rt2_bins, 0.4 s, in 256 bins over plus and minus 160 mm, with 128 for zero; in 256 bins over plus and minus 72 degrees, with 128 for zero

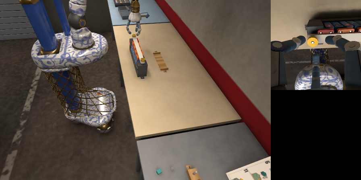R 440 44 1018, 0 -1 -100, -53 -85 1, 51, tips 0 -34 146, 28 16 146, -29 17 147. Base. Camera 225 -1036 1607, 14 65 -75, 98 -18 3

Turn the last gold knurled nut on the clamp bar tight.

0 131 92 140 128 129 193 104 128 119 128 136 133 128 120 132 128 128 128 128
